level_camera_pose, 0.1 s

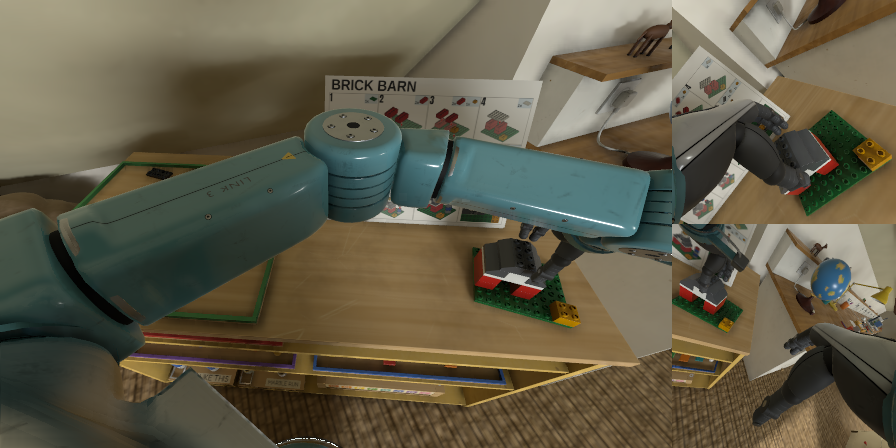R 455 258 -19, 0 100 0, 53 0 85, 96, tips 15 -12 123, 21 106 124, 4 106 125. L 335 360 245, 0 100 0, -33 0 -95, 76, tips 16 -2 124, 24 -93 126, 7 -92 125. Base. Head 32 49. Camera 457, 0 76 66, 100 0 0
R614564245500600500553500585096t500500500i500500500m500500500 L584590311500600500467500405076t500500500i500500500m500500500 B500500500 E500500

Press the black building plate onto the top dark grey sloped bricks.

R614565245 L584586311500600500467500405076t499500500i499501499m499501500
